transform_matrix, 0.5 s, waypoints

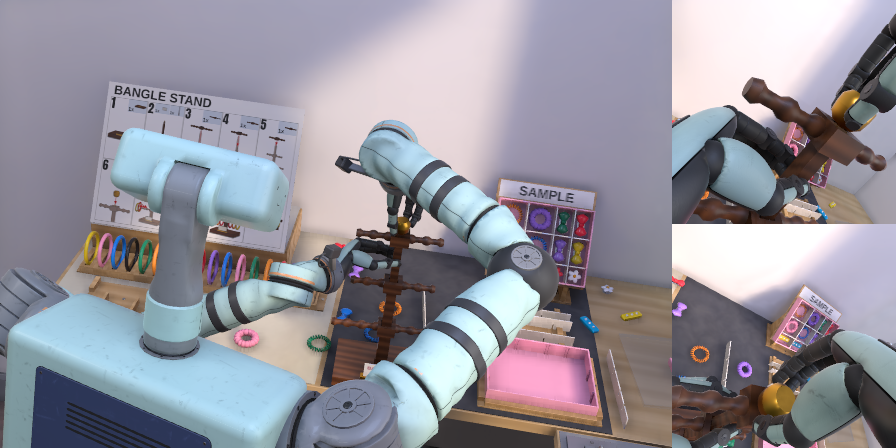R 607 -99 1062, -1 0 -100, 98 -21 -1, 31, tips 12 18 104, 17 60 106, 4 61 105. L 606 -96 990, 44 -89 -11, -90 -44 -1, 7, tips 14 -28 104, 18 -48 105, 6 -48 105. Base. Camera -542 -430 1801, 79 31 -53, 41 -91 9
right matrix: 0.211 0.977 -0.011 0.607 0.977 -0.211 -0.001 -0.099 -0.003 -0.010 -1.000 1.062; gripper: 0.031; thumb: 0.012 0.018 0.104; index: 0.017 0.060 0.106; middle: 0.004 0.061 0.105
left matrix: 0.037 -0.896 0.442 0.606 -0.104 -0.444 -0.890 -0.096 0.994 -0.014 -0.110 0.990; gripper: 0.007; thumb: 0.014 -0.028 0.104; index: 0.018 -0.048 0.105; middle: 0.006 -0.048 0.105
base: 0.000 0.000 0.000

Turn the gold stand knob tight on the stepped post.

right matrix: -0.810 0.587 -0.005 0.607 0.587 0.810 -0.001 -0.100 0.004 -0.004 -1.000 1.061; gripper: 0.030; thumb: 0.012 0.017 0.104; index: 0.017 0.061 0.106
left matrix: 0.038 -0.896 0.443 0.606 -0.103 -0.445 -0.890 -0.096 0.994 -0.012 -0.109 0.990; gripper: 0.000; thumb: 0.019 -0.065 0.083; index: 0.016 -0.022 0.090; middle: 0.004 -0.032 0.096
